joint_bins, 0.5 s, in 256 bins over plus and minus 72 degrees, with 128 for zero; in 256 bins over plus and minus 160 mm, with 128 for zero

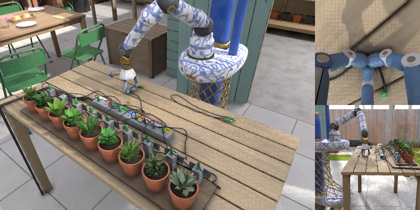R joints 4 55 -37 106 54 38 87, 444 -242 5, 2 1 -100, -95 -32 -2, 0, tips 0 -8 134, 7 4 134, -7 4 135. Torso joints 566. Base. Camera 1261 596 736, -64 -50 -58, -60 80 -1

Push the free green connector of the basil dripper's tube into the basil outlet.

128 128 128 128 128 128 128 0 128 126 129 129 129 128 126 129 129 128 128 128 128
